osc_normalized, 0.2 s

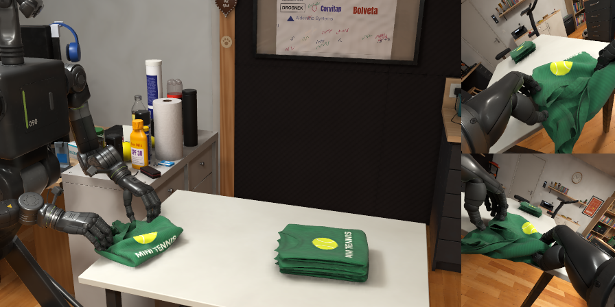R 326 -112 829, 48 29 -83, 87 0 50, 4, tips 17 42 122, 20 62 126, 4 61 126, -13 54 122, -28 55 109. L 365 33 839, 24 -20 -95, -96 11 -26, 48, tips 15 -15 124, 21 -78 125, 4 -78 125, -13 -78 121, -28 -81 110. Base. Camera 1073 -1231 1531, -30 90 -32, 95 32 0

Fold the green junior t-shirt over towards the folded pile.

[0.000, 0.000, 0.000, 0.000, 0.000, 0.000, 1.00, 0.000, 0.000, 0.000, 0.000, 0.000, 0.000, 0.000, 0.000, 0.000, 0.000, 0.000, 0.000, 0.000, 0.000, 0.000, -0.001, 0.000, -0.006, -0.004, -0.047, 0.007, 0.18, 0.001, -0.034, 0.000, -0.003, 0.026, 0.000, 0.000, 0.023, 0.001, 0.000, 0.018, 0.000, 0.000, 0.019, 0.000, 0.000, 0.000, 0.000]
